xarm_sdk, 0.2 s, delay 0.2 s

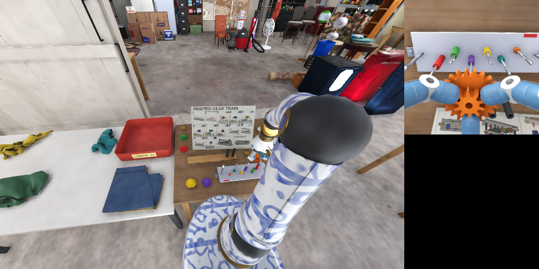R 366 -169 204, 1 -1 -100, 49 87 0, 24, tips 0 -21 132, 16 9 131, -18 9 131. Base. Camera 19 142 779, 68 -8 -73, -11 -99 0
arm.set_servo_cartesian([366.5, -169.0, 203.8, -179.9, 0.7, 150.4])
arm.set_gripper_position(143)
arm.move_thumb(0.0, -21.2, 131.9)
arm.move_index(16.2, 8.7, 131.4)
arm.move_middle(-17.9, 9.3, 131.4)
base.move(0.0, 0.0, 0.0)

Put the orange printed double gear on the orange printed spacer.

arm.set_servo_cartesian([372.6, -79.7, 143.5, -180.3, 0.2, 150.4])
arm.set_gripper_position(56)
arm.move_thumb(0.0, -14.2, 127.8)
arm.move_index(7.1, 4.7, 126.4)
arm.move_middle(-9.5, 3.8, 126.4)
base.move(0.2, -0.1, 0.0)
